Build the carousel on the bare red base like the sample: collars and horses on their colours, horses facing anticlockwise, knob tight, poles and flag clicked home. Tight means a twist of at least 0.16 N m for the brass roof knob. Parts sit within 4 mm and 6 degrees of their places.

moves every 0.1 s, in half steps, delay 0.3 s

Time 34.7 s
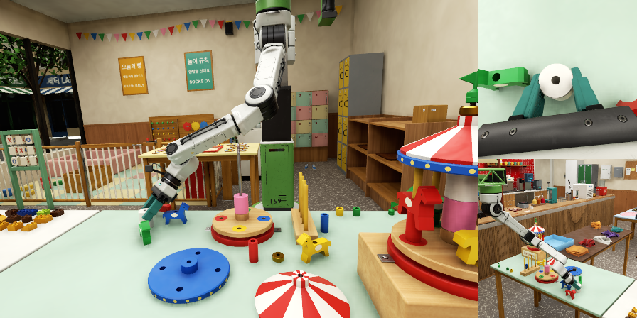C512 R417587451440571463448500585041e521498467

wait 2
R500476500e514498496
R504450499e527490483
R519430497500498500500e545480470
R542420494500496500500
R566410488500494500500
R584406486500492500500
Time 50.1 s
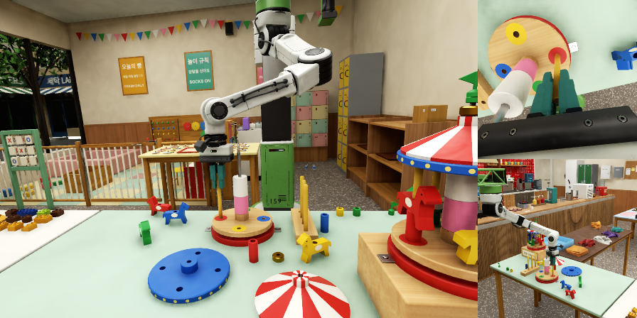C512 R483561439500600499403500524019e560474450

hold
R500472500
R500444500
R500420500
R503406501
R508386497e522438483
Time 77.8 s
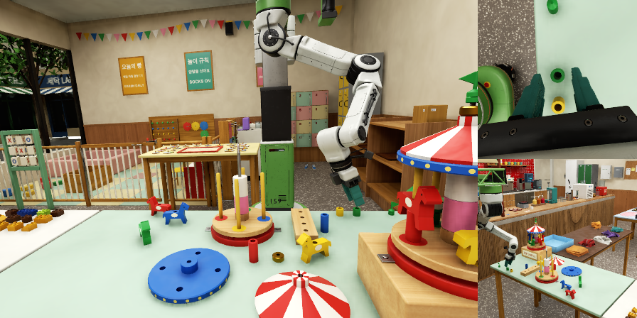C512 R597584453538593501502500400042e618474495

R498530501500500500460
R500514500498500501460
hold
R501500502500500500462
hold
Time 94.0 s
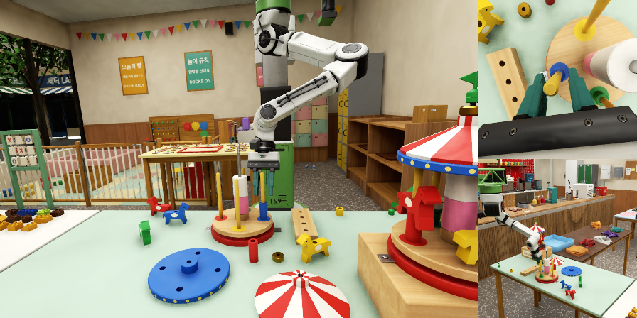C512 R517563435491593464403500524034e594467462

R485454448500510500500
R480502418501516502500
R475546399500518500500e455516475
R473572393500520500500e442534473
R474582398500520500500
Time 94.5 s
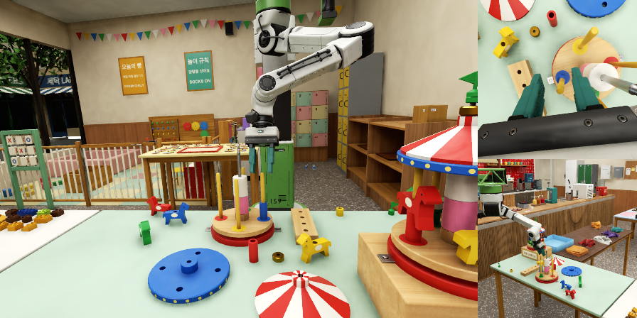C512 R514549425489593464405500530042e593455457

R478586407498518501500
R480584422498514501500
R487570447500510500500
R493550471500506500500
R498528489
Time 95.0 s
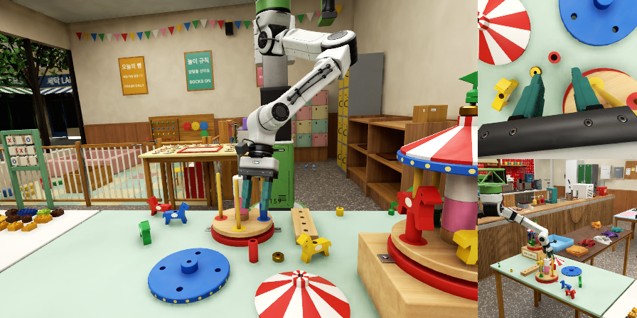C512 R507570400483593466411500545042e575466451

R501510497
hold
hold
R500518500
R500534500
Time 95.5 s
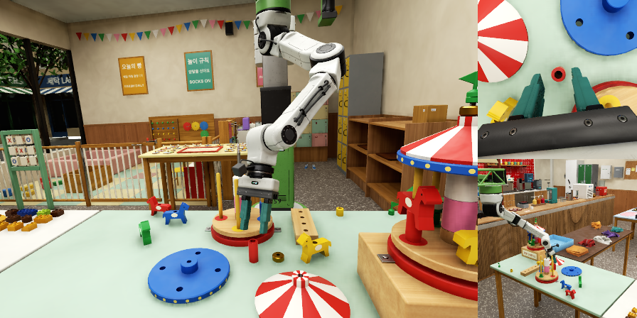C512 R506577395482593467412500547042e571471452

R500544500
R500542500500500500460
R500530500500500500460
R500514500498500501460
hold
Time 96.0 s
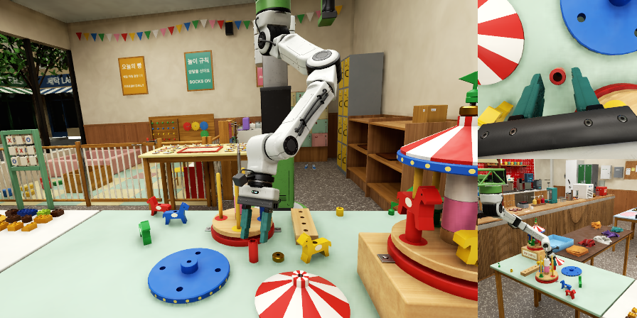C512 R506585395482593467412500547042e567477453

R500500500500500500460
hold
hold
hold
hold
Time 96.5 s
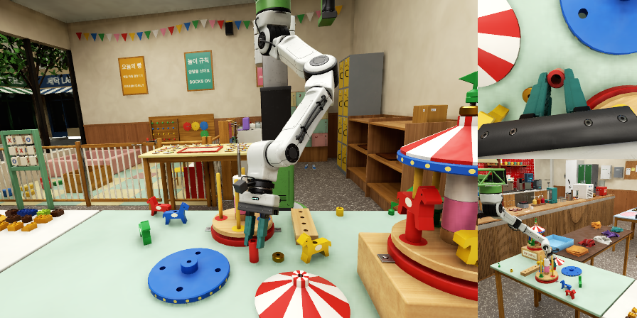C512 R506587395482593467412500547021e566479454

hold
R500474500
R498446501
R498416504500498500500e533436481
R495398510500494500500
R488382522502482499500
R481376536502468499500
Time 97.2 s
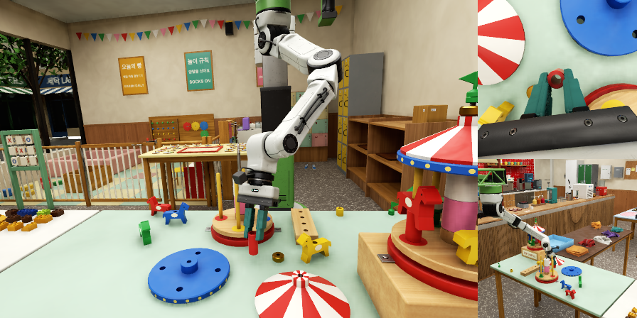C512 R506577396482592466412500547021e571472452

R470378553500454500500
R464390566500444500500
R456406579502432499500e461466477
R451420587501424497500
R445436598499418498500
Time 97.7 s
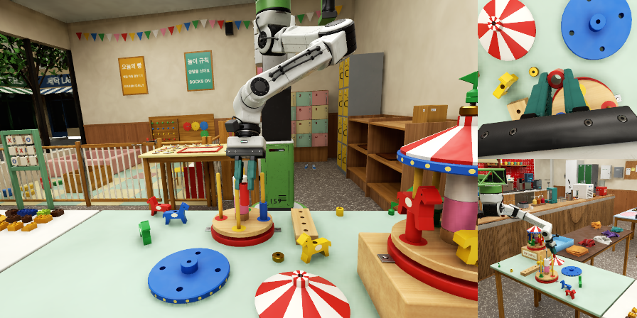C512 R500546407493592463401499517021e575454447

R444454604500414500500
R445482605500414500500
R449506598502422499500e403552499
R466530565502448499500
R484540530500476500500
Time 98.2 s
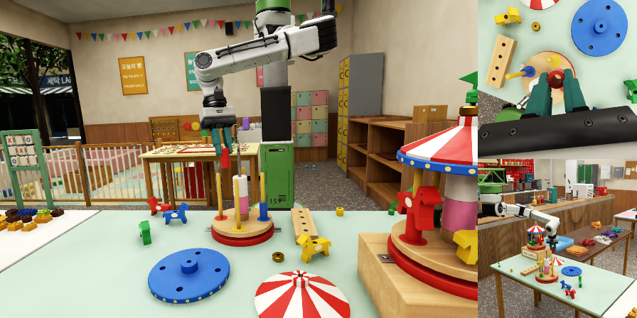C512 R487532432520593468415499447021e556457443

R497528509
R499510503
R500500500
hold
hold
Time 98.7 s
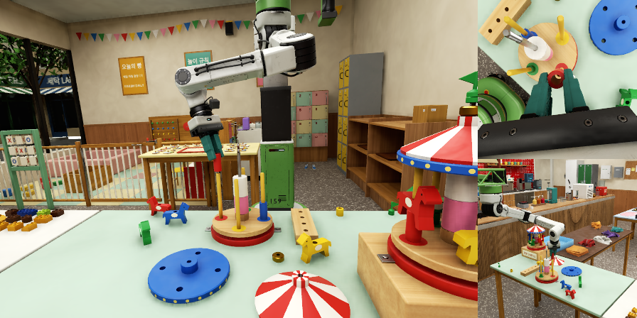C512 R483538440527593474431500428021e546464444

R500500500
R501504497
R501508497
R500512500
R500512500
R500512500
R500508500
hold
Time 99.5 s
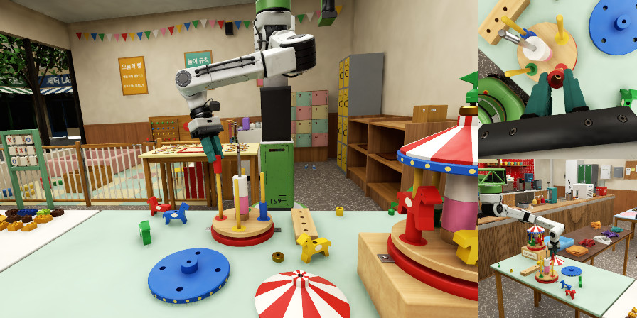C512 R483540440527593474431500428021e546466445

hold
hold
R500526500
R500554500
R500578500
R498590501500500500500
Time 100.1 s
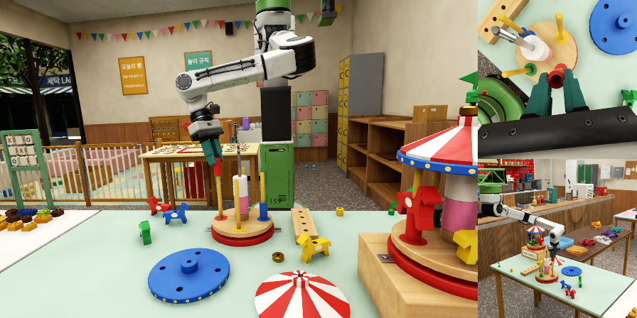C512 R483542440527593473431499428021e546467445

R501598502e480544520
R500594500
R500576500
R501558502
R500538500
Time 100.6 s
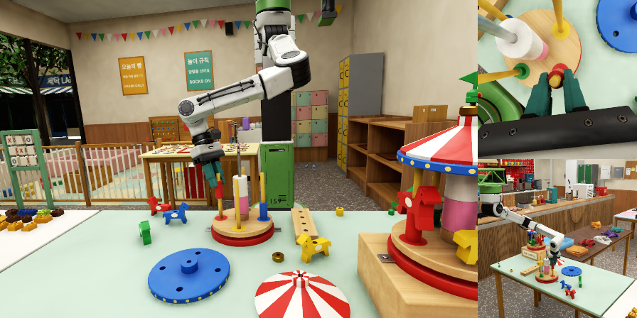C512 R483565440528592474431500428021e542478450

R500524500500500500513
R500512500
R500504500
hold
hold
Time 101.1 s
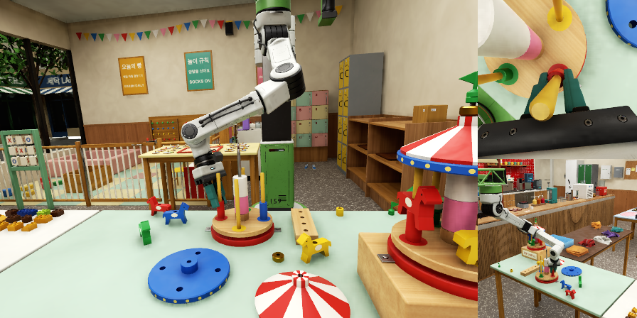C512 R483577440527593474431500428021e540483453

hold
hold
hold
R500470500
R500442500
R500420500
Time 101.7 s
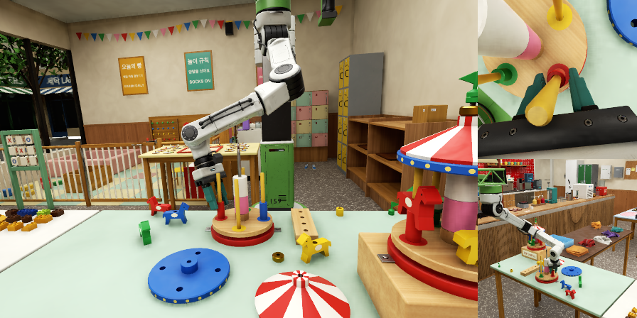C512 R483577440527593474431500428034e540484453

R501412502e518454476
R500406500500500500500e515450476
R502404499e516450477
R504398499500498500500e517450479
R510390501e520444480
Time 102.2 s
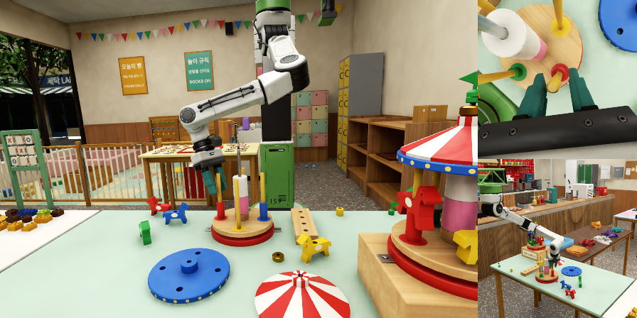C512 R483560440527593474431500428034e544474448

R529384505500494500500e534440483
R553384508502488499500e550418482
R588410514502480499500e571402487
R617444519502472499500e598420503
R634484522502468499500e618464523
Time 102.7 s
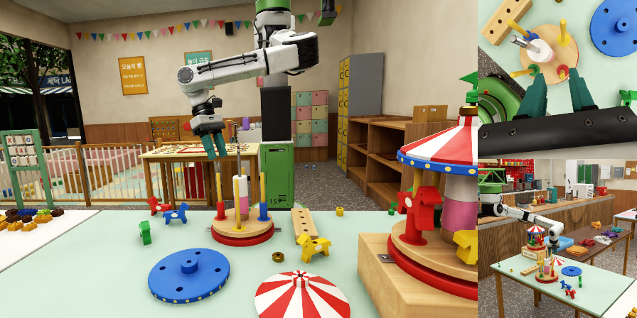C512 R487531441527593474433499426034e553457443

R637514523502468499508e619496539
R634536522500470500500
R630552520500470500500
R626564521502472499500
R620570519502472499500
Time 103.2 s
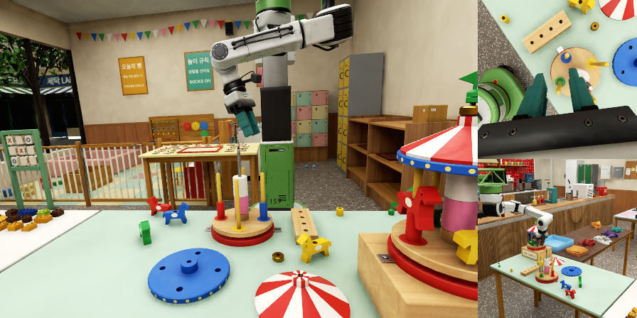C512 R519523445533593482453500412034e582448449

R616576520500474500500e582518571
R610582519500474500500
R606588519500476500500
R602594517500476500500
R596598516500478500500
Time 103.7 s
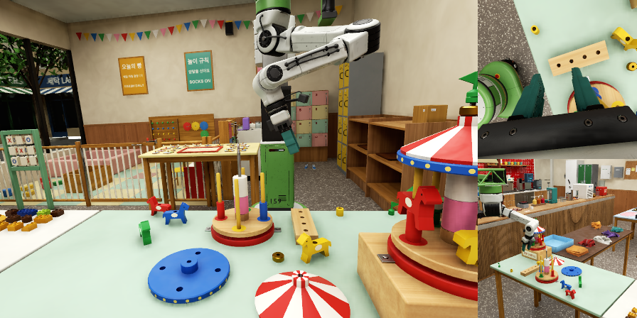C512 R551542450536593491477500403042e606454467

R588604514500480500500
R575608513500484500500
R559604509500486500500
R537584505
R518558502497496499500
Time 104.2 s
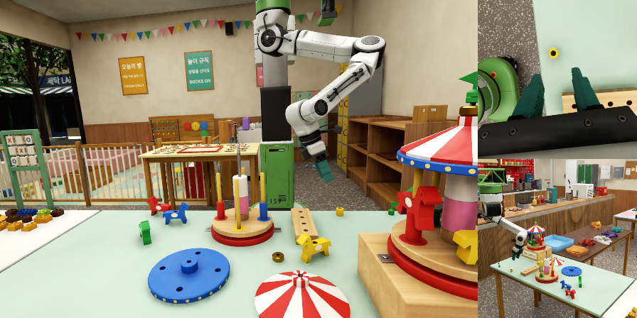C512 R577568454537593499497500400042e615466483

R506528501
R501508502500500500500
hold
hold
R497498499
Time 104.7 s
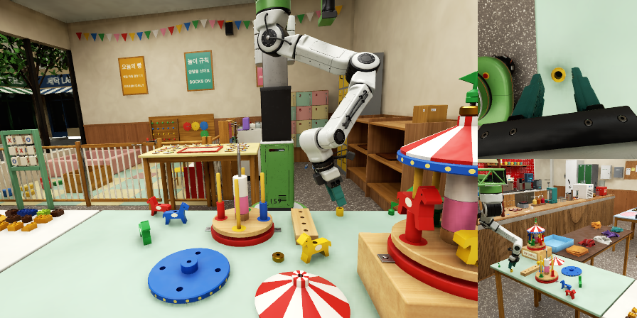C512 R584585455537593501503500400042e613473486

hold
R497498499
R497498499
hold
hold
